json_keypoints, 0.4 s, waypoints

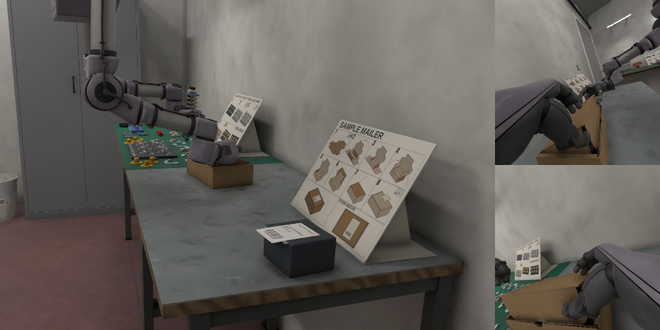R 410 -80 118, 17 88 -44, 97 -7 23, 60, tips 15 7 125, 23 80 125, 5 85 125, -11 41 64, -27 38 58. L 375 126 154, -11 -66 -75, -40 72 -57, 45, tips 15 -17 124, 23 -77 125, 5 -77 125, -11 -40 66, -27 -37 59. Base. Camera -159 -1442 420, 43 87 -23, 90 -44 3
{"right": {"points": [390.4, -186.5, 170.5, 371.3, -77.6, 109.0, 449.1, -83.1, 127.3], "thumb": [14.6, 7.2, 124.5], "index": [23.4, 79.6, 125.3], "middle": [5.0, 85.1, 125.2], "ring": [-11.4, 40.5, 64.2], "little": [-27.1, 37.9, 58.0]}, "left": {"points": [388.1, 204.6, 244.0, 362.1, 149.2, 135.8, 387.9, 102.6, 172.9], "thumb": [15.3, -16.9, 124.2], "index": [23.2, -76.8, 125.5], "middle": [5.0, -76.9, 125.3], "ring": [-11.3, -40.2, 66.0], "little": [-27.0, -37.3, 59.1]}, "base": [0.0, 0.0, 0.000]}

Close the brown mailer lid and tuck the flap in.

{"right": {"points": [387.9, -187.1, 163.1, 370.9, -78.1, 101.9, 445.7, -82.3, 123.2], "thumb": [15.1, 9.2, 124.5], "index": [23.9, 83.6, 125.3], "middle": [5.0, 84.6, 125.2], "ring": [-11.4, 40.6, 65.2], "little": [-27.2, 38.2, 57.8]}, "left": {"points": [396.6, 203.7, 237.6, 370.9, 147.9, 129.6, 396.3, 102.2, 166.1], "thumb": [15.4, -17.1, 124.3], "index": [23.1, -76.8, 125.5], "middle": [5.0, -77.0, 125.3], "ring": [-11.4, -40.3, 65.5], "little": [-27.3, -37.3, 59.2]}, "base": [0.5, 0.4, -0.001]}
